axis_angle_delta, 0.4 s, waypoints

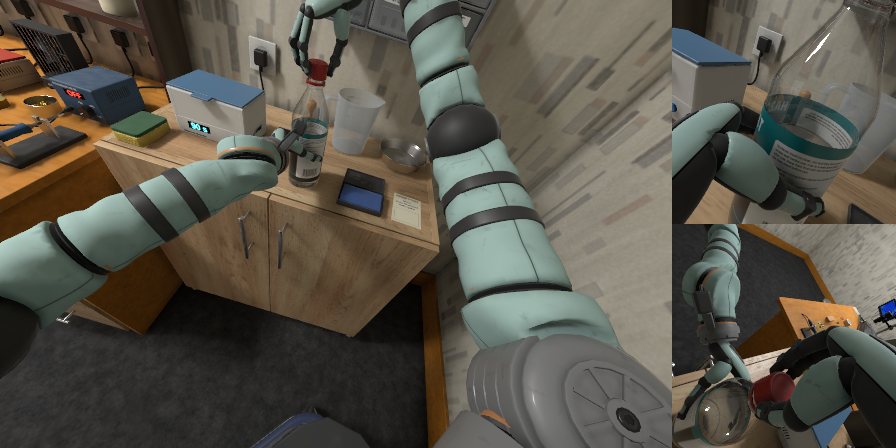R 638 -286 243, 0 1 -100, 26 97 1, 27, tips 13 18 105, 21 57 105, 5 59 105. L 641 -290 87, 5 -91 -42, -100 -5 0, 60, tips 13 -2 105, 17 -74 107, 4 -74 105. Camera 262 -53 362, 46 -48 -74, -52 -83 21

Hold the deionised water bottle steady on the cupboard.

right position: 0.0 0.0 -0.3; rotation: 0.00 0.01 -1.00 29.4; gripper: 1.2; thumb: 0.2 1.9 -0.5; index: -0.2 -0.8 -0.2; middle: 0.0 -1.0 -0.3
left position: 0.0 0.0 0.0; rotation: -0.44 -0.85 -0.29 0.1; gripper: 4.5; thumb: 0.1 -3.4 -0.4; index: 0.0 1.6 0.0; middle: 0.0 1.5 -0.3
